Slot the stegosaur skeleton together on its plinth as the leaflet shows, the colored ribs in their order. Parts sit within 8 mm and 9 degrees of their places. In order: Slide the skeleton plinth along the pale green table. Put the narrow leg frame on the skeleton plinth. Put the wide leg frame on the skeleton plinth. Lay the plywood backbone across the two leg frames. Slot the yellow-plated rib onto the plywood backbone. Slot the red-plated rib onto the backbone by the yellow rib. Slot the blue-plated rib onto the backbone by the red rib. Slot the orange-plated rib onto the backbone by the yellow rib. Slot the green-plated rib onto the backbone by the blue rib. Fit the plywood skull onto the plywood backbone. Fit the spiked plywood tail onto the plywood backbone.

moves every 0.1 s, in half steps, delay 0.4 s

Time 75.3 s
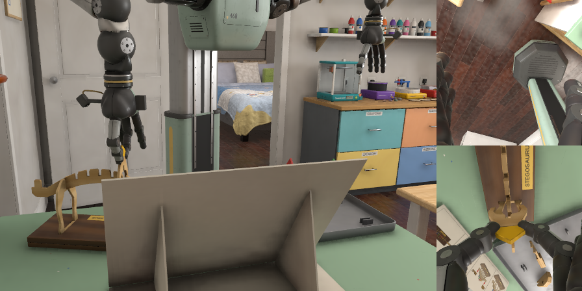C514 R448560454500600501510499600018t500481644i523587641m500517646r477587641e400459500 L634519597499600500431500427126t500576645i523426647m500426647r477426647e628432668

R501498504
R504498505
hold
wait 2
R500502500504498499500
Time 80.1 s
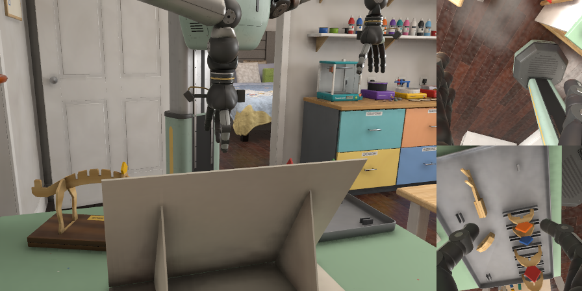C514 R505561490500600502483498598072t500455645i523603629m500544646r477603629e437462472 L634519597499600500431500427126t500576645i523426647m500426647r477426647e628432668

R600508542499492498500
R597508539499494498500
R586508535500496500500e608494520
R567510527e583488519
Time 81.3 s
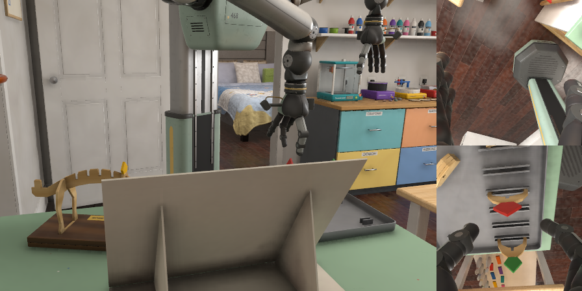C514 R552569510500600501471499596072t500455645i523603629m500544646r477603629e499464471 L634519598499600500431500427126t500576645i523426647m500426647r477426647e628432669

hold
R494500499
hold
hold
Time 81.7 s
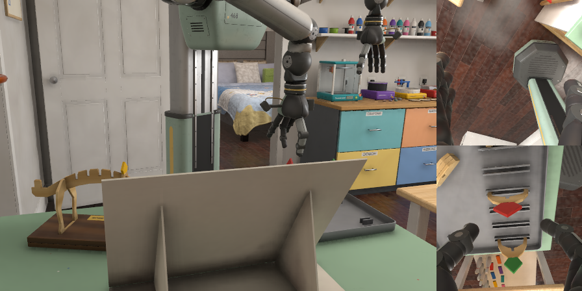C514 R552569510500600501471499596072t500455645i523603629m500544646r477603629e499464471 L634519598499600500431500427126t500576645i523426647m500426647r477426647e628432669

R497498500
hold
R497500500t500502500m500498500
R497514500t500505500m500495500
R497530500
R497544500t500505500m500495500
R499552498t500505500m500495500
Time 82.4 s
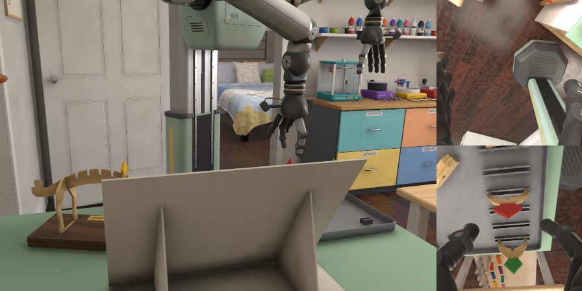C514 R552569510500600501471499596072t500455645i523603629m500544646r477603629e499464470 L634519598499600500431500427126t500576645i523426647m500426647r477426647e628432669

R498550501t500505500m500495500
R497542500t500505500m500495500
R497534500t500505500m500495500
R496528501t500505500m500495500
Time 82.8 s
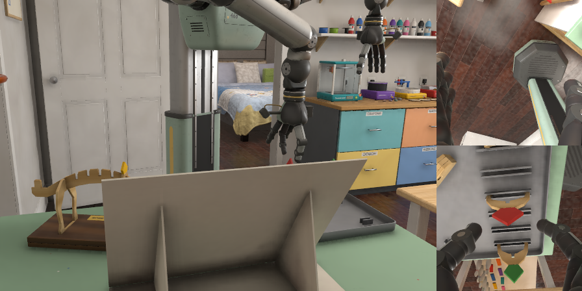C514 R552575510500600501471499596064t500459645i523603629m500540646r477603629e499468471 L634519598499600500431500427126t500576645i523426647m500426647r477426647e628432669

R498516501t500505500m500495500
Rt500505500m500495500
Rt500505500m500495500
Rt500505500m500495500
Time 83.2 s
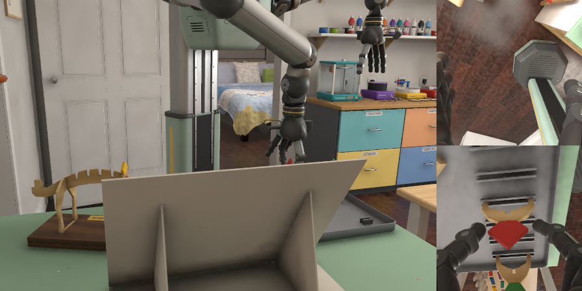C514 R552585510500600501471499596053t500463645i523603629m500534646r477603629e500474473 L634519598499600500431500427126t500576645i523426647m500426647r477426647e628432669

Rt500505500m500496500
R497498500t500505500m500496500
Rt500505500m500496500
Rt500505500m500496500
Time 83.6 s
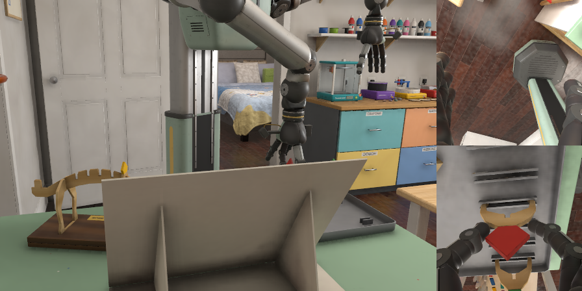C514 R552587510500600501471499596043t500468645i523603629m500529646r477603629e501476473 L634519598499600500431500427126t500576645i523426647m500426647r477426647e628432669

Rt500505500m500496500
Rt500501500m500500501
Rt500505499i500498502m500491498r500498502
Ri500495504m500491497r500495504
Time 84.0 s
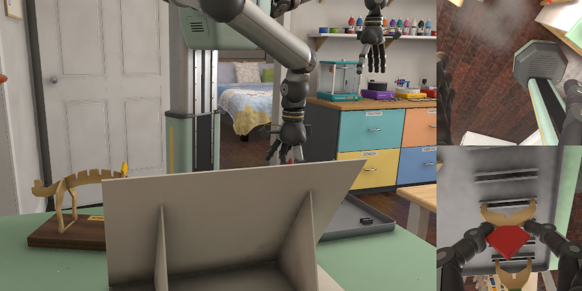C514 R552587510500600501471499596033t500474645i523603629m500524646r477603629e500476473 L634519598499600500431500427126t500576645i523426647m500426647r477426647e628432669

Rt500506498m500490497
Ri500496503r500496503
Ri500495503r500495503
Ri500496503r500496503
hold
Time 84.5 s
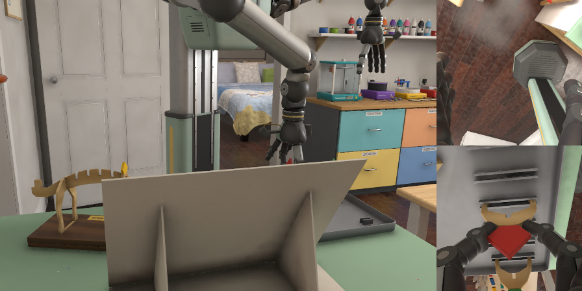C514 R552587510500600501471499596028t500476645i523602630m500522647r477602630e500476473 L634519598499600500431500427126t500576645i523426647m500426647r477426647e628432669

hold
R497484500
R497468497
R495462491e498472494
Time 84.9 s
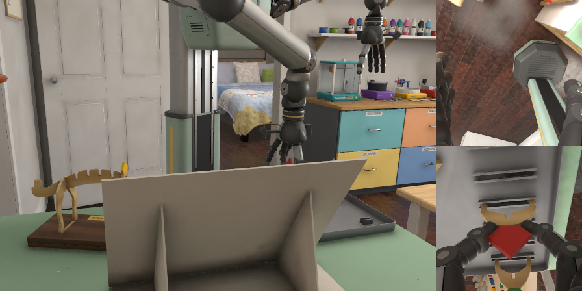C514 R552587510500600502471498596027t500477644i523595635m500521646r477595635e500476473 L634519598499600500431500427126t500576645i523426647m500426647r477426647e628432668

R491462479t500506499i500498501m500492498r500498501
R481460459500504500500t500507498i500497502m500490497r500497502
R472458435500508500500t500508498i500496503m500489497r500496503
R460460421500510500500t500508498i500496503m500487496r500496503
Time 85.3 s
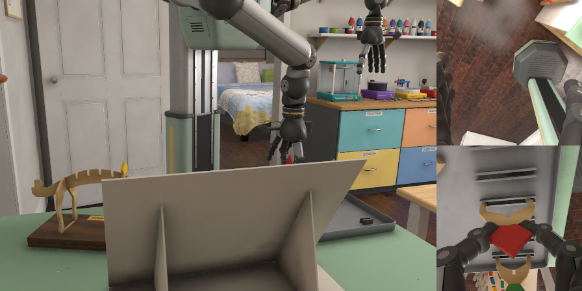C514 R552584510500600501471499596025t500478644i523594636m500520646r477594636e500474472 L634519598499600500431500427126t500576645i523426647m500426647r477426647e628432668

R452462415500512500500t500509497i500496503m500485495r500496503
R445462416500512500500t500510497i500496502m500484494r500496502
R438464419500512500500i500496502m500482494r500496502e421468490
R432466424501510502500t500511497i500496502m500481493r500496502
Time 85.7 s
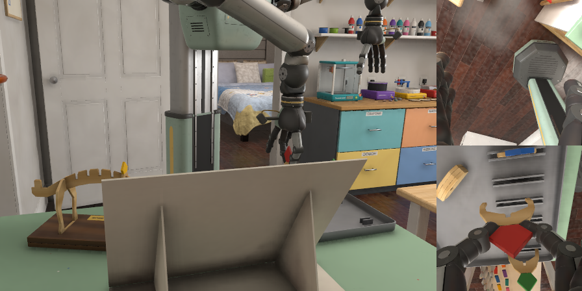C514 R549575501500600501474499597024t500479644i523592637m500520646r477592637e492467469 L634519598499600500431500427126t500576645i523426647m500426647r477426647e628432669

R423468426501510502500t500512496i500497502m500480492r500497502
R415470436500512500500t500513496i500496502m500479492r500496502
R410472442500512500500t500513495i500496502m500478491r500496502
R408472452500510500500t500514495i500496502m500476490r500496502
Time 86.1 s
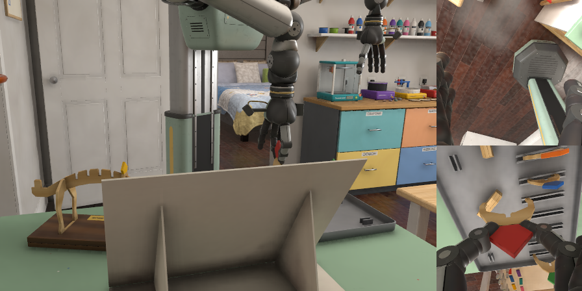C514 R538567483500600501483499598023t500480644i523587640m500520646r477587640e475460465 L634519598499600500431500427126t500576645i523426647m500426647r477426647e628432669

R404474457500510500500i500496502r500496502e411492525
R400476464500510500500e409494532
R399478470500508500500e414498538
R394478476501508502500
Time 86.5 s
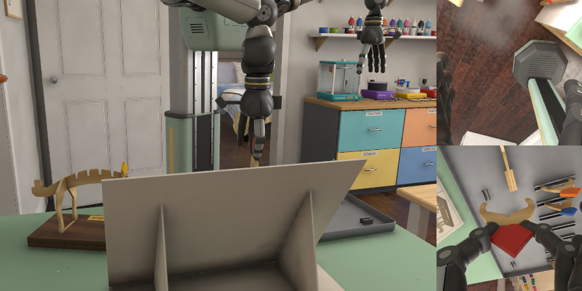C514 R520561468501600502491498600022t500480644i523583643m500520646r477583643e454457467 L634519597499600500431500427126t500576645i523426647m500426647r477426647e628433669

R394478479500508500500
R393482485500508500500
R392482489498508501500
R393484493500506503500
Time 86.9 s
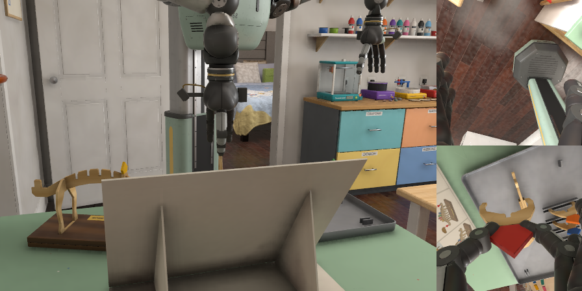C514 R500556459501600502498498600022t500480644i523579644m500520646r477579644e433456473 L634519597499600500431500427126t500576645i523426647m500426647r477426647e628432668

R392486496501506502500
R392490499500506500500e442506561
R389494501500506500500e446492563
R392498504501506502500e456476557
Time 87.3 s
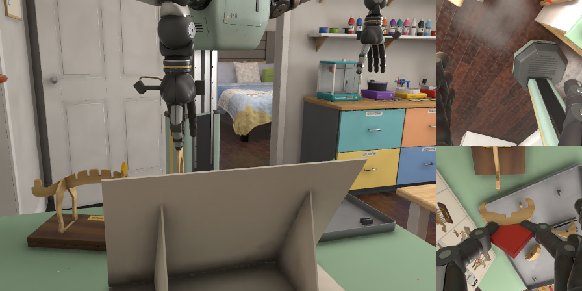C514 R477552455502600502503498600022t500480644i523579644m500519646r477579644e413460485 L634519597499600500431500427126t500576645i523426647m500426647r477426647e628432668

R400504505e469464547
R417516507498502501500e478462536
R443524506e488466520
R470528504
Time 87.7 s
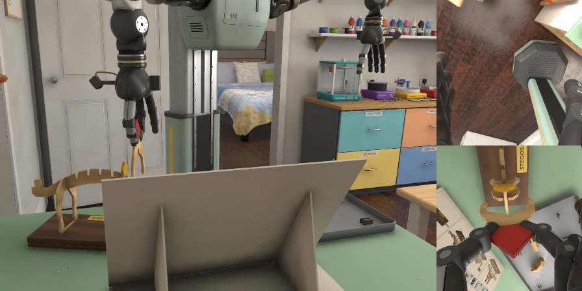C514 R453550454502600503508497600022t500480644i523579644m500519646r477579644e400461500 L634519597499600500431500427126t500576645i523426647m500426647r477426647e628432668

R488528502
R498518501
hold
hold
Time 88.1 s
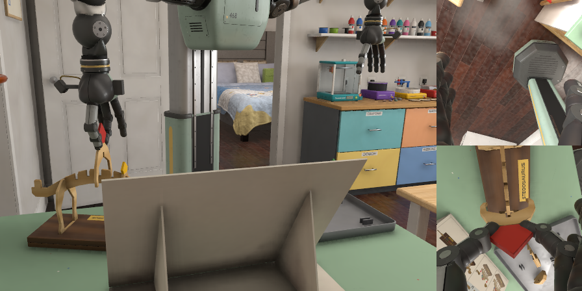C514 R435553455502600503510497599022t500480644i523579644m500519646r477579644e395454508 L634519597499600500431500427126t500576645i523426647m500426647r477426647e628432668

hold
R500498503
hold
R503500503
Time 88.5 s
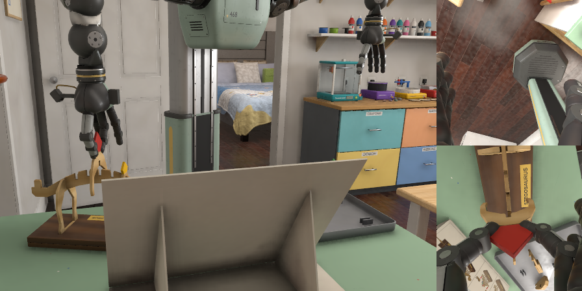C514 R434557454501600503510497599022t500480644i523579644m500519646r477579644e395453507 L634519597499600500431500427126t500576645i523426647m500426647r477426647e628431668

hold
R501498504
hold
hold
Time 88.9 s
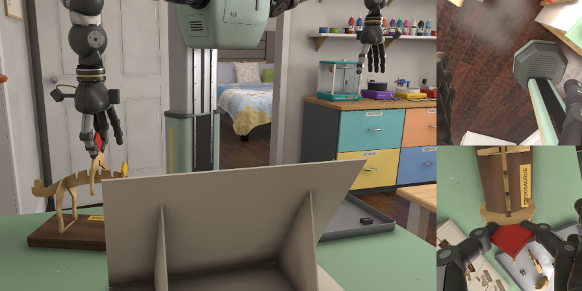C514 R434557455501600503510497599022t500480644i523579644m500519646r477579644e395453507 L634519597499600500431500427126t500576645i523426647m500426647r477426647e628431668

R500500500504500502500
R502504499508500501500
R503510500
R501516502
R500518503
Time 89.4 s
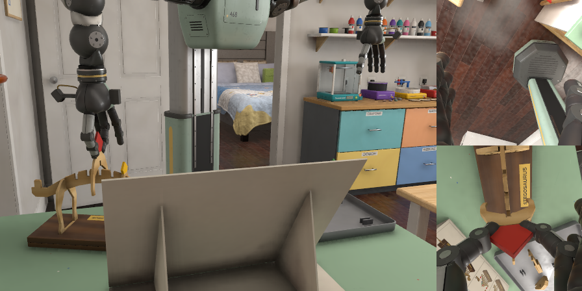C514 R434557455501600503510497599022t500480644i523579644m500519646r477579644e395453507 L634519597499600500431500427126t500576645i523426647m500426647r477426647e628431668

R498516504
R500516503
R500518503
R500518500
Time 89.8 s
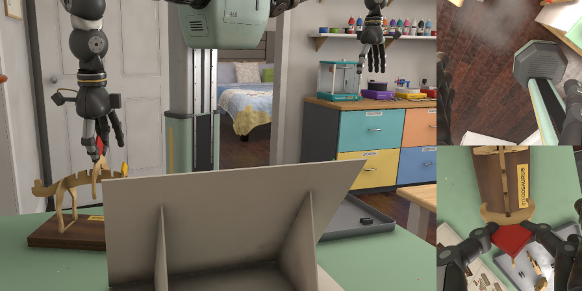C514 R435560454501600507510493599022t500480644i523579644m500519646r477579644e397454504 L634519597499600500431500427126t500576645i523426647m500426647r477426647e628431668

R498516501
R500508503
hold
hold
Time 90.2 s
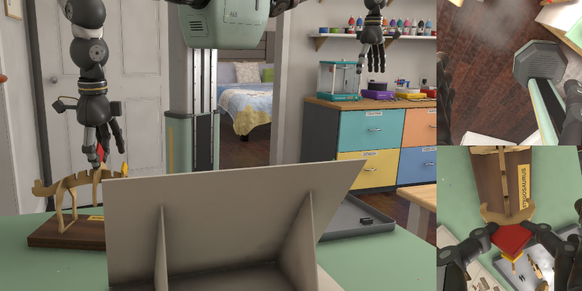C514 R435564455501600506510493599022t500480644i523579644m500519646r477579644e398454502 L634519597499600500431500427126t500576645i523426647m500426647r477426647e628431668

hold
Rt500510497i500499501m500482493r500499501
R500498503t500503499i500499500m500494498r500499500
Rt500499500i500500499m500501500r500500499
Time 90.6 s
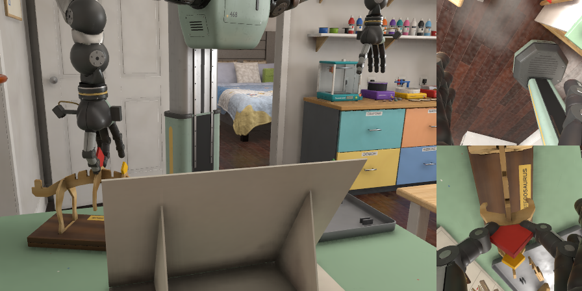C514 R435566455501600506510494599022t500480644i523579644m500519646r477579644e399454501 L634519597499600500431500427126t500576645i523426647m500426647r477426647e628431668

Ri500501500r500501500
Rt500499500i500501500r500501500
R500496503t500499500m500501500
Rt500497500m500502500
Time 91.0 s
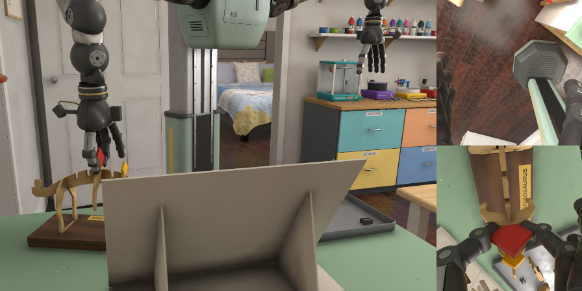C514 R435566455501600506510494599023t500480644i523578645m500520646r477578645e399454501 L634519597499600500431500427126t500576645i523426647m500426647r477426647e628431668

R498494501t500492500i500507496m500507500r500507496
R500480500t500486500i500514492m500510500r500514492
R500468500t500486500m500512500
R505468503t500487500i500513491m500512500r500513491
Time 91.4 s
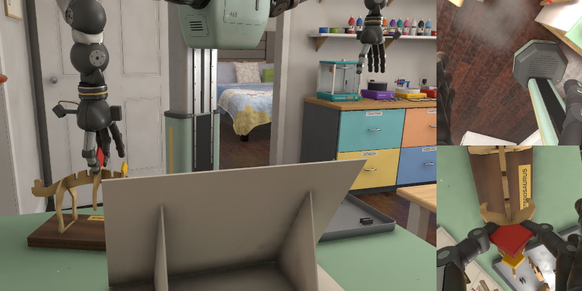C514 R434566455501600506510494599026t500478644i523579645m500522647r477579645e399454502 L634519597499600500431500427126t500576645i523426647m500426647r477426647e628431668

R512474505t500490501i500512491m500510500r500511491
R533482512500498500500r500509493
R557488518500494500500t500496500e511514485
R580494527500492500500i500503498
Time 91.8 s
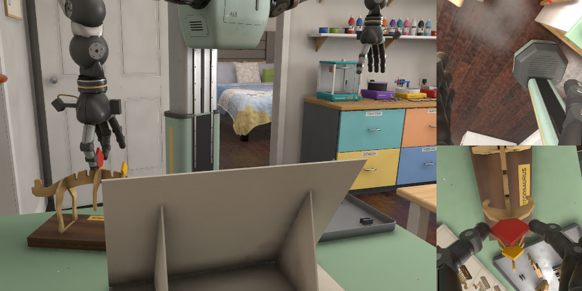C514 R435562454501600506510494599048t500466644i523591638m500532647r477591638e398454503 L634519597499600500431500427126t500576645i523426647m500426647r477426647e628431668

R595496533497490500500r500501499
R603500539497488500500t500499500r500501499
R603504539499488498500
R601504540499488498500i500501499
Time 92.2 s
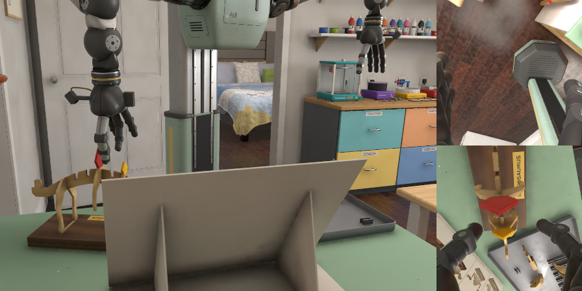C514 R443559457501600506507494600064t500459645i523601630m500540647r477601630e398454502 L634519597499600500431500427126t500576645i523426647m500426647r477426647e628432668

R603506542497486500500
R600508545497486500500
R598508546499486498500i500502498
R596510550499486498500
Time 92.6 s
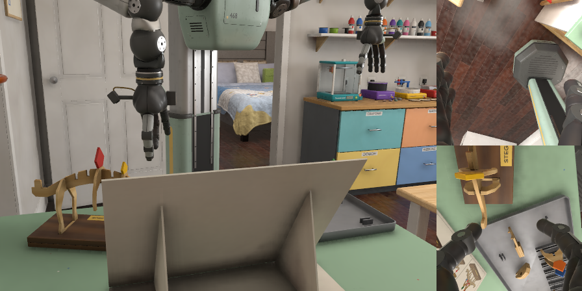C514 R466559465501600505499495600065t500458645i523601630m500540647r477602629e405457494 L634519597499600500431500427126t500576645i523426647m500426647r477426647e628432668

R596512553499486498500
R593514555500486500500e595526449
R591514557498488501500e604524453
R590514561497488500500e610522460
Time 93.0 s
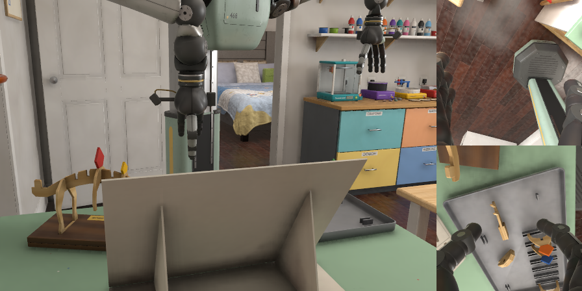C514 R487561475500600503488497599065t500458645i523601631m500540647r477602629e418461482 L634519597499600500431500427126t500576645i523426647m500426647r477426647e628432668

R588518565499488498500e615522469
R584520563499490498500e620510475
R578522560499492498500e621500483
R563522547499494498500e601502494
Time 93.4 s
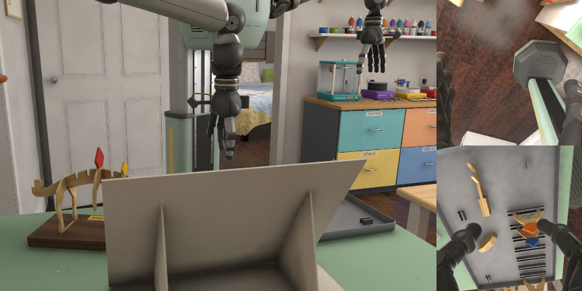C514 R508564487500600502479498598065t500458645i523601631m500540647r477602629e438467471 L634519597499600500431500427126t500576645i523426647m500426647r477426647e628432668

R542520535500496500500
R522522520
R508522509
R498512501
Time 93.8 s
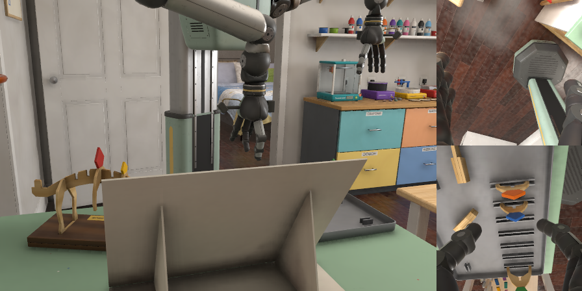C514 R525569500500600501472499596065t500458645i523601631m500540647r477602629e464469466 L634519598499600500431500427126t500576645i523426647m500426647r477426647e628432668

hold
hold
hold
hold
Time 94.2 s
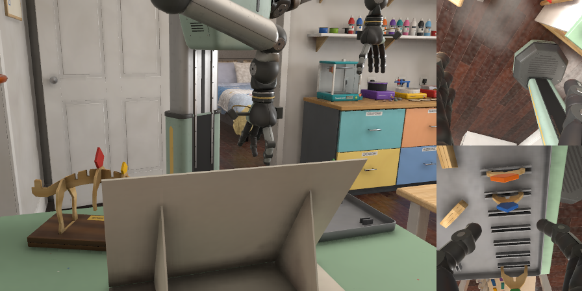C514 R530574503500600501471499596065t500458645i523601631m500540647r477602629e474472467 L634519598499600500431500427126t500576645i523426647m500426647r477426647e628432668

hold
R497500500
R496500498
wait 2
R498498501
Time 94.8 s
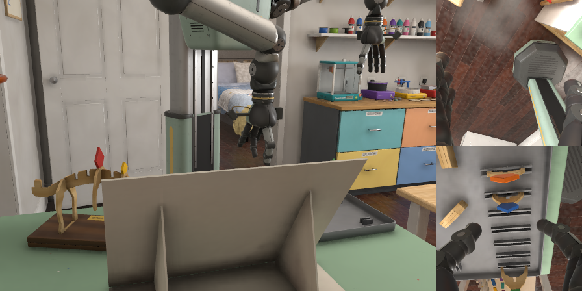C514 R530574503500600501471499596065t500458645i523601631m500540647r477602629e473472467 L634519598499600500431500427126t500576645i523426647m500426647r477426647e628432668

hold
R498506501t500503500i500502498m500497500
R498520501t500505500m500495500
R498536501
R498550501t500505500m500495500
R497552500t500505500m500495500
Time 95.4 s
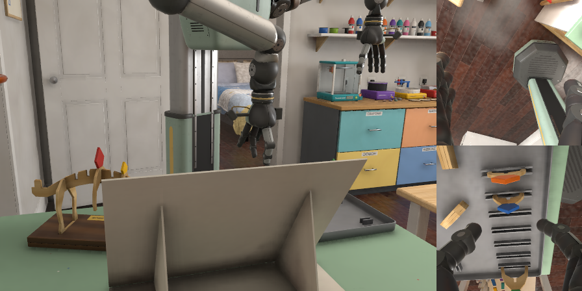C514 R530574503500600501471499596065t500458645i523601631m500540647r477602629e473472467 L634519598499600500431500427126t500576645i523426647m500426647r477426647e628432668

R496548501t500505500m500495500
R497538503t500505500m500495500
R498530501t500505500m500495500
R498520501t500505500m500495500
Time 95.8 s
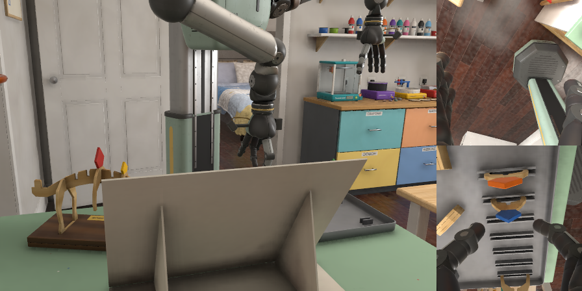C514 R530583503500600501471499596055t500462645i523600631m500535647r477602629e474476467 L634519598499600500431500427126t500576645i523426647m500426647r477426647e628432668

R498510501t500505500m500495500
Rt500505500m500495500
Rt500505500m500495500
Rt500505500m500495500
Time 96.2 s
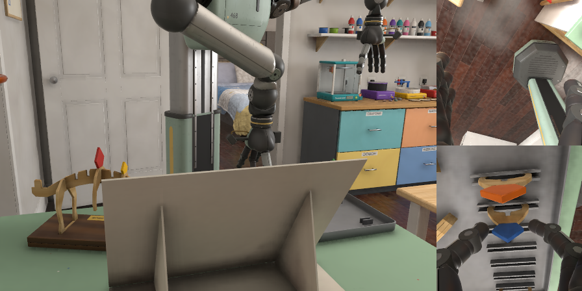C514 R530591503500600501471499596045t500467645i523600631m500529647r477602629e475481469 L634519598499600500431500427126t500576645i523426647m500426647r477426647e628432668

Rt500505500m500495500
Rt500505500m500495500
Rt500505500m500495500
Rt500505500m500495500
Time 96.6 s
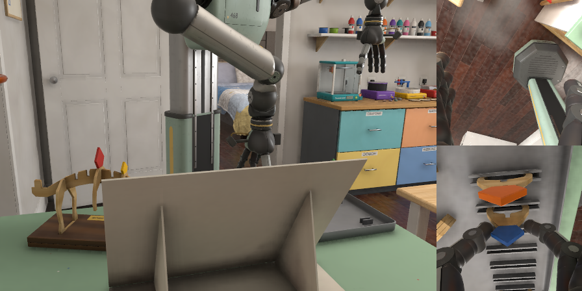C514 R530592503500600501471499596034t500472645i523600631m500524647r477602629e475482469 L634519598499600500431500427126t500576645i523426647m500426647r477426647e628432668

Rt500501500m500499500
Rt500506498i500501499m500490496r500498502
Rt500511496i500498502m500481492r500495504
Rt500516494i500495504m500475489r500494505
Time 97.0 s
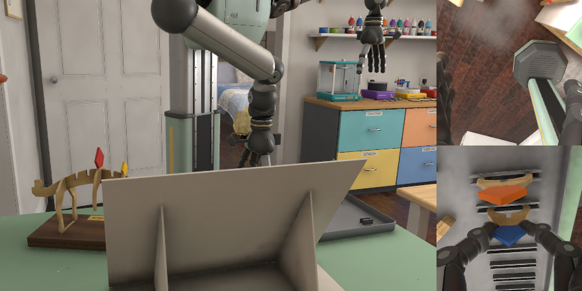C514 R530592503500600501471499596024t500477645i523600631m500519647r477602629e475482469 L634519598499600500431500427126t500576645i523426647m500426647r477426647e628432668

Ri500493506m500477490r500494505
Rt500516494i500493505m500477490r500494505
R498490501t500515494i500493505r500493505
R497474500i500494504m500476490r500493505
